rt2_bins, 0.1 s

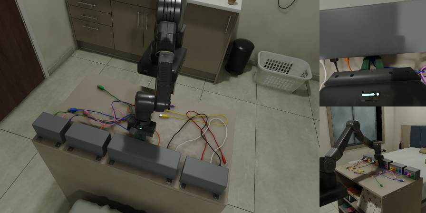R 707 98 894, 16 0 -99, 1 -100 0, 14. Base. Camera 1232 287 1739, -66 -15 -74, -30 95 7

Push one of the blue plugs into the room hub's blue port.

0 128 128 128 128 128 128 255 128 128 128
